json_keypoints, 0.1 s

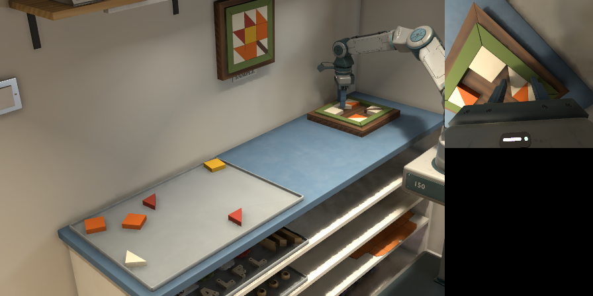R -196 -620 48, 0 0 -100, -70 -71 0, 52. Base. Camera 1602 623 918, -60 -66 -44, -72 69 -5
{"arm": {"points": [-195.9, -619.9, 168.3, -170.3, -593.9, 48.4, -220.7, -645.2, 48.1]}, "base": [0.0, 0.0, 0.000]}

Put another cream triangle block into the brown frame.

{"arm": {"points": [-195.9, -620.0, 168.3, -170.1, -593.7, 48.4, -221.0, -645.7, 48.1]}, "base": [0.1, 0.0, 0.000]}
